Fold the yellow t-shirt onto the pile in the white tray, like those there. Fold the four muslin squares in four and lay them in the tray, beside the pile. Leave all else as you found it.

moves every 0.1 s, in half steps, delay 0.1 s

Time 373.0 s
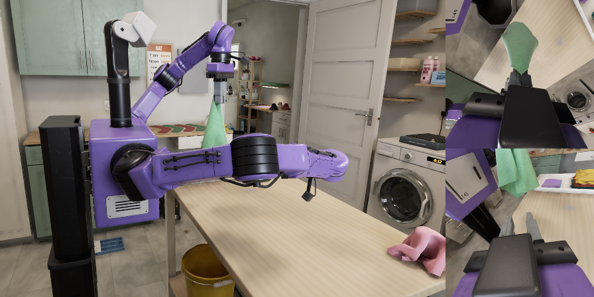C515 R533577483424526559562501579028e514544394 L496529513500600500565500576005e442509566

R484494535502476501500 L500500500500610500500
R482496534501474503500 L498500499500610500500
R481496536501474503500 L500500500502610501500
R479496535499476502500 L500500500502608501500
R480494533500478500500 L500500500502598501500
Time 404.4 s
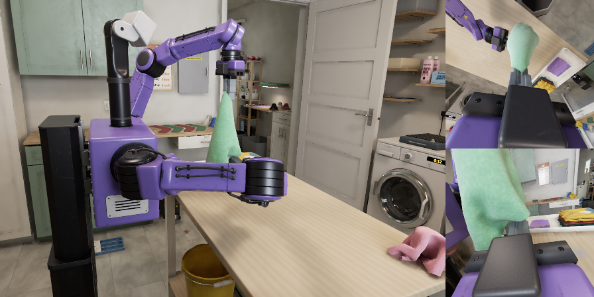C515 R506580525444476579582500558002e521559406 L505527519500600500431500573005e430496550

hold
hold
hold
hold
hold
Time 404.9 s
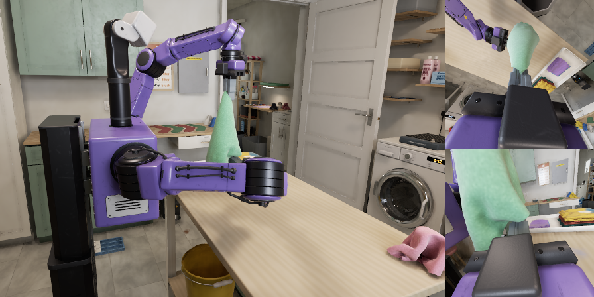C515 R506580525444476579582500558002e521559406 L505527519500600500431500572005e430496550

hold
hold
hold
hold
hold
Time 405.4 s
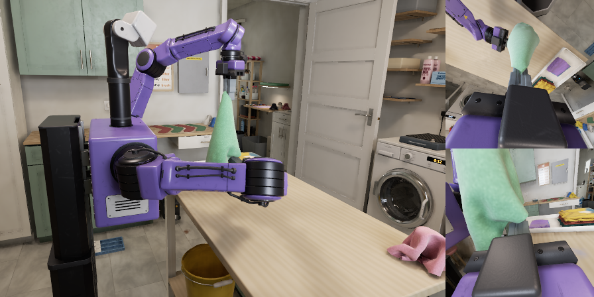C515 R506580525444476579582500558002e521559406 L505527519500600500431500573005e430496550

hold
hold
hold
hold
hold
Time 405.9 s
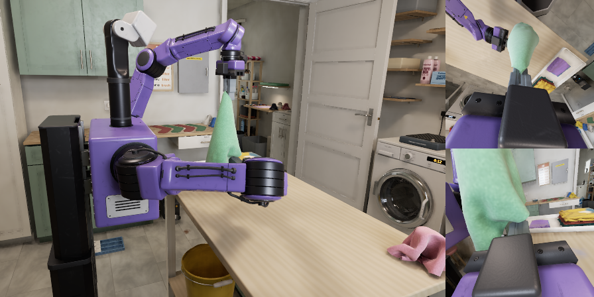C515 R506580525444476579582500558002e521559406 L505527519500600500431500573005e430496550

hold
hold
hold
hold
hold
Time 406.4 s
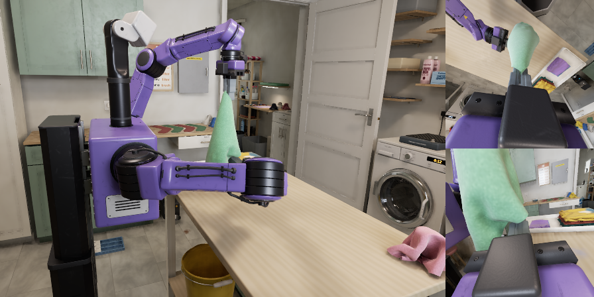C515 R506580525444476579582500558002e521559406 L505527519500600500431500573005e430496550

hold
hold
hold
hold
hold
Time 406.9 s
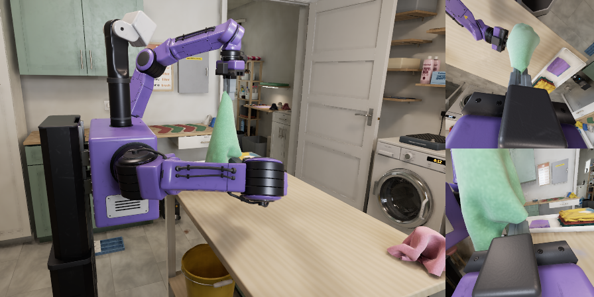C515 R506580525444476579582500558002e521559406 L505527519500600500431500573005e430496550

hold
hold
hold
hold
hold
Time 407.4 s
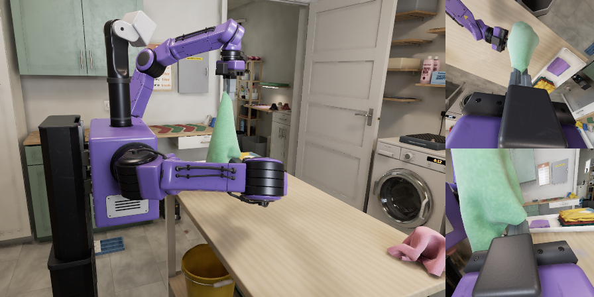C515 R506580525444476579582500558002e521559406 L505527519500600500431500573005e430496550

hold
hold
hold
hold
hold
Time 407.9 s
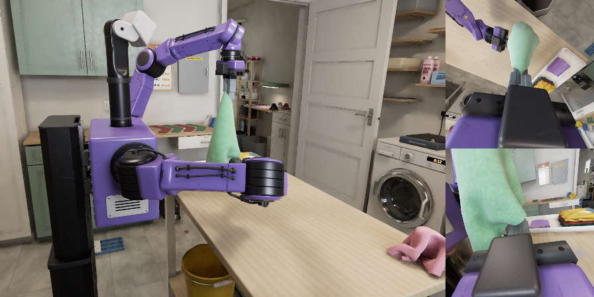C515 R506580525444476579582500558002e521559406 L505527519500600500431500573005e430496550

hold
hold
hold
hold
hold
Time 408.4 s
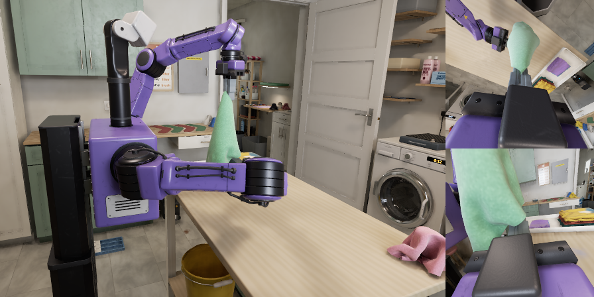C515 R506580525444476579582500558002e521559406 L505527519500600500431500573005e430496550

hold
hold
hold
hold
hold
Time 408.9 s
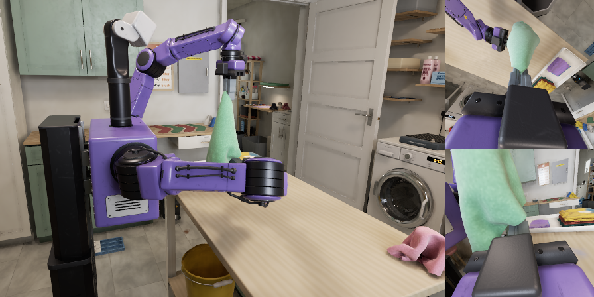C515 R506580525444476579582500558002e521559406 L505527519500600500431500573005e430496550

hold
hold
R504498501 L498500499500508500500
R509496505498498499500 L496500499500516500500
R518492508499496497500 L494500498500528500500
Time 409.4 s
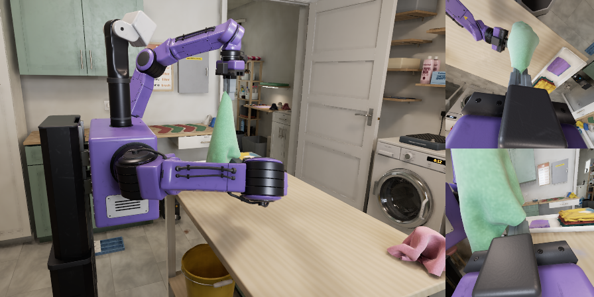C515 R506580525444476579582500558002e521559406 L504527519500600500434500575005e430497550

R523492512497496497500 L492502499500538500500
R527490514497496497500 L490504499500546500500
R529490514495496496500 L491504497500548500500
R530488512495496496500 L491506497500550500500
R528486512495496496500 L491506497499550502500
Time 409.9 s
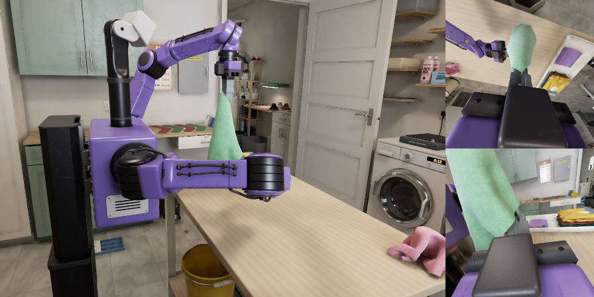C515 R512578527441479578580500560002e521557410 L503527519500600500459500591005e431498554

R528486512495496496500 L488508498499550502500
R530484512494496494500 L488508498499550502500
R539482505487496489500 L483512500500550500500e505516535
R551478494480496485500 L478516501500550500500
R561474477475498481500 L475522504500550500500
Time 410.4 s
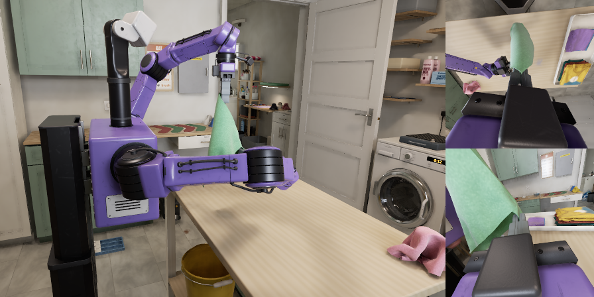C515 R518575529438486577578500562002e522554413 L500529518500600500489500599005e432499558

R565470463474498478500 L475526504498548499500
R560468449472498478500 L479530506498546499500
R552468442470500477500 L484532505498540499500
R539468437469502474500 L490530505494528498500
R531470434465506473500 L494528504492514497500
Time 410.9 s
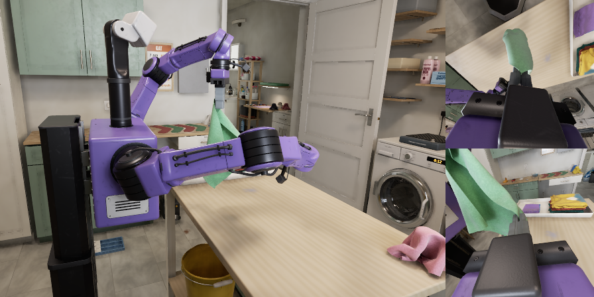C515 R530569519438513577578500563002e518541410 L496535520501600499522501597005e432504569

R521470431461508472500 L497528503489506496500
R518470428459508471500 L499530504489502494500
R518468424459508471500e449422464 L501532504489500494500
R517468421459508471500 L502532505489500494500
R516466423459510471500 L504532506487500494500
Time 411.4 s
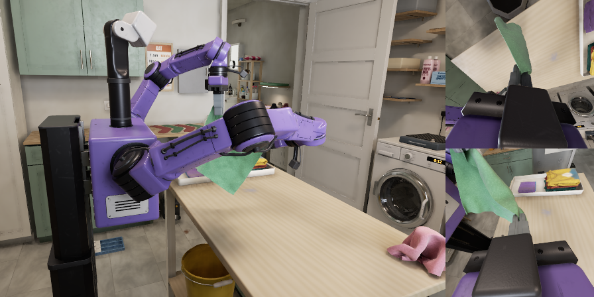C515 R534563505448545573582501558002e509526401 L496541520504600492525507597005e431509576

R514466429459510471500 L504532506487500494500
R511464436459510471500 L504534506487496495500
R510462446458510473500 L507534504486492497500
R508460452457514477500 L512534502484482499500
R509460456458518481500 L517534500478474501500
